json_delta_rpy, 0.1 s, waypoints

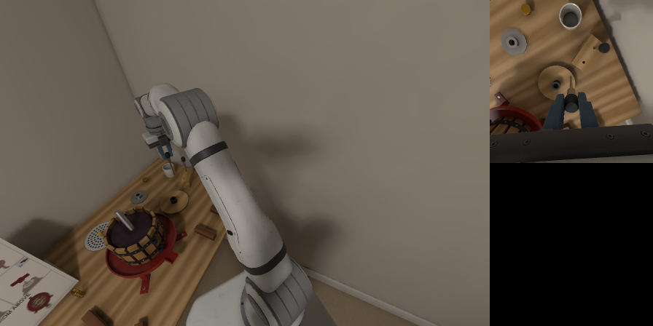R 690 130 247, 0 -1 -100, 23 -97 1, 19. Base. Camera -2 112 765, 65 -34 -68, -46 -89 0

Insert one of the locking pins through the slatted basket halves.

{"arm": {"position": {"x": -18.8, "y": 24.5, "z": 15.4}, "rotation": {"roll": 0.3, "pitch": 0.4, "yaw": 2.6}, "grip": 0.00}, "base": {"forward": 1.0, "left": 0.0, "turn_left": 0.0}}
